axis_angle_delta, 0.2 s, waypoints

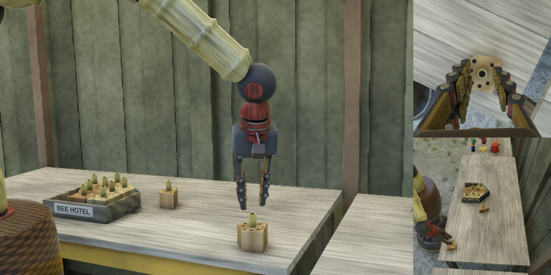R 306 -541 121, 32 9 -94, 27 -96 0, 32. Camera -735 -701 416, 96 24 -15, 24 -97 -3

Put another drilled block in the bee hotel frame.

position: 0.0 0.0 -1.5
